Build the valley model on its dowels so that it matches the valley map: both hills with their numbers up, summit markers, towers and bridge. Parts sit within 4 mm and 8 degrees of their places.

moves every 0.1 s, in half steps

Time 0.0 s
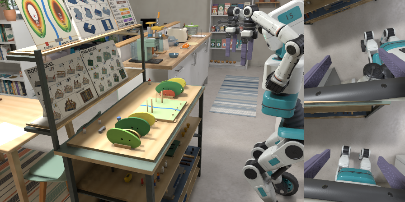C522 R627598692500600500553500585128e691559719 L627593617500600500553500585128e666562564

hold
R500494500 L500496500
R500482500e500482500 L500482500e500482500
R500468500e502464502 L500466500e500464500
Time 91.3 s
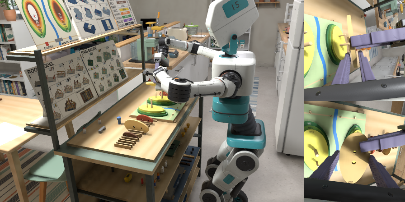C522 R505629643482586453459450424078e572591722 L512626638507549587519414547026e523590506

R500500500500502500500 L500498498
R498500498499512494500 L498494487
R495502495499526486500 L497488473
R490506490500548476500e489476484 L492486454496500501500
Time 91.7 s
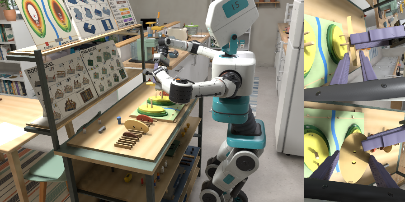C522 R505629642482587455444453432078e571589720 L511625633507550587519414548026e526591501

R486508485500568465500e481466472 L487488437489500506500
R485508483499582459500e474466463 L481498427482500509500
R485512483500590457500e471466456 L475512424476498512500
R483512483500594457500e474466455 L469522425469498515500
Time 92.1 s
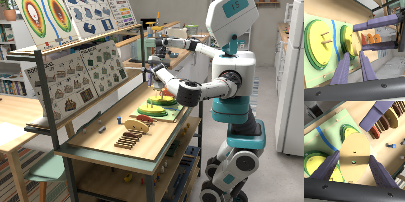C522 R502631639484592465407474475078e566583713 L507625619503560580524422558026e532590496

R485510481499596461500e472468450 L469526425467498516500
R485512481502596466500e477470449 L467528425465498516500
R485512483504598468500e477470445 L467528425465498514500
R483510483505600470500e476474441 L467528425465498514500
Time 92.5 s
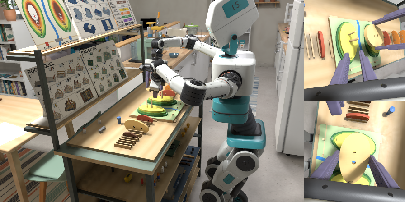C522 R498634635489596476412501547078e561576701 L500631603494578562531443576026e535588493

R483510483505600472500e477478437 L467530425465500514500
R485512481506598477500e481480438 L467530425465500514500
R483512481507600481500e483484436 L467528425463500512500
R483512481509600483500e484488432 L469528425463500512500
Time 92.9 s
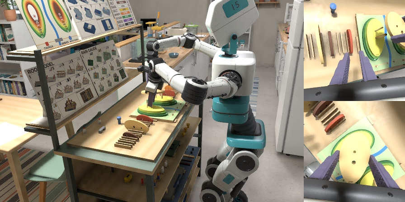C522 R494636630493599488471509595078e556572687 L493637586485591539536468588026e536586493

R485512483511598486500e484494428 L468528427463500512500
R486514485510586490500e487502437 L470528432468500510500
R490516488508568491500e489510449 L472528440472500509500
R493516493503542494500e491510470 L479526458479500506500
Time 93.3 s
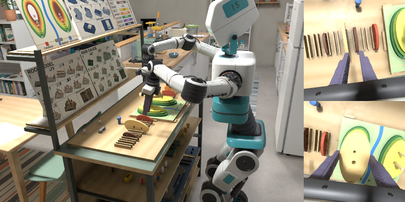C522 R491640627499600499536502593078e553572673 L486643570477596516537493592026e536586493

R497512495500520498500 L486522475485500503500
R500508500 L492516488
R500502500
hold
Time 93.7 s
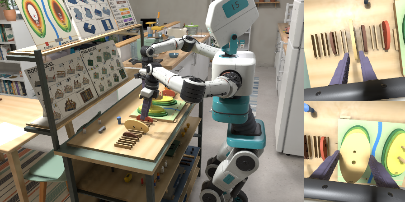C522 R491641627500600499544501590078e552573671 L484647567476597510538500593026e535586494

hold
hold
R500500500502500500500
R500502502 L500502500
R500508502 L500504502
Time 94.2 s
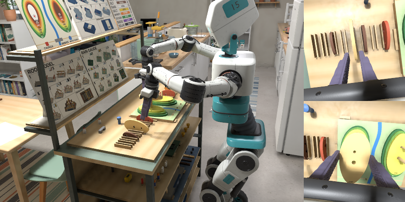C522 R491642627500600500544500590078e552573671 L484647567476597510538500593026e535586494

R500514500500500498500 L499506504
R500520500 L499516504
R500524500 L497526504
R500530500 L493530505
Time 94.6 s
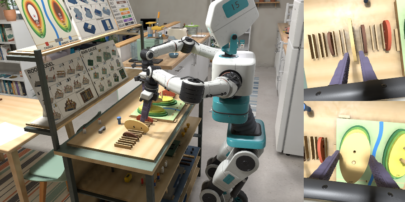C522 R491647627500600500544500590078e551575671 L483651568476597510537500593026e534587495

R500540500 L491532504
R500550500 L493530503
R500552500e495516503 L493524503
R500538500 L496518501
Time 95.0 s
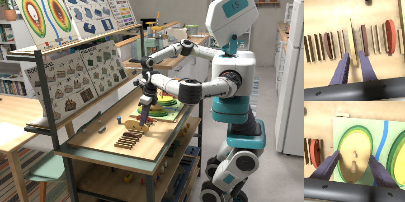C522 R491657627501600500544500590078e550580672 L482657569476597510538500593026e532588496

R500520500 L498510502
R500508500 L500504500
hold
hold
R500504500500500500515 L500500500500500500474
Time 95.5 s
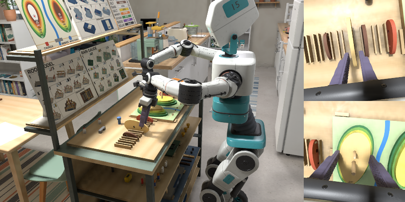C522 R491659627500600500544500590078e550580672 L481658569476597510538500593026e532589496

hold
hold
hold
L500500500
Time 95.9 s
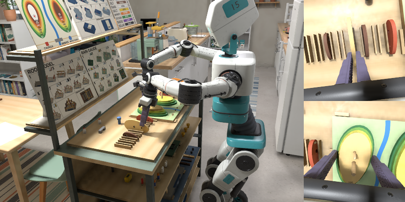C522 R491659627501600500544500590093e550581672 L481658569476597510537500593009e532589496

hold
R500496500
R502488502500500502500 L500492500
R503474507496500501500 L500482500
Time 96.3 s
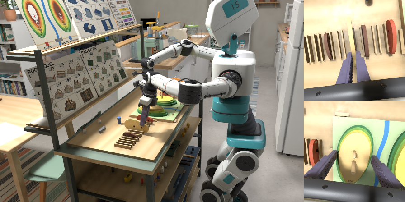C522 R491657627500600500544500590093e550580673 L481657569476597510538500593009e532588496

R509454516489498504500 L500462500504500499500e509486496
R517436528482496507500 L499446504511500498500
R526426537476496510500 L506434513517500495500
R530422546469496513500e560468618 L512432524524500492500
